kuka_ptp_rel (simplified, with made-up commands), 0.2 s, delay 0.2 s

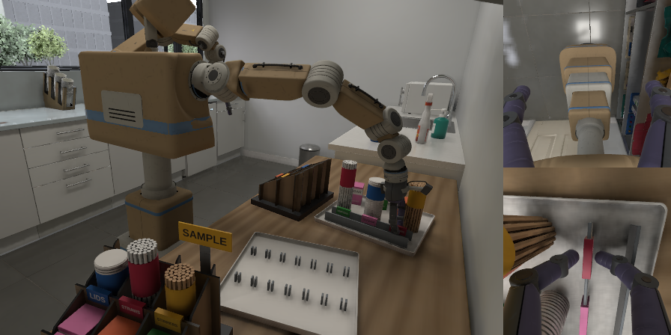R joints -24 97 -27 55 -37 23 -100, 171 -802 875, 8 -19 -98, -99 12 -10, 17, tips 0 -17 146, 0 17 147. L joints 130 -12 -107 79 -72 43 -87, 348 -5 1112, 0 0 -100, 0 -100 0, 126, tips 0 75 146, 0 -74 147. Torso joints 543. Base. Camera -720 -841 1309, 81 49 -32, 52 -85 3

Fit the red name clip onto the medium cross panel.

R: GRIP(0.0)
R: SET_thumb({thumb_x 0.0, thumb_y 4.6, thumb_z 0.0})
R: SET_index({index_x 0.0, index_y -3.9, index_z 0.1})
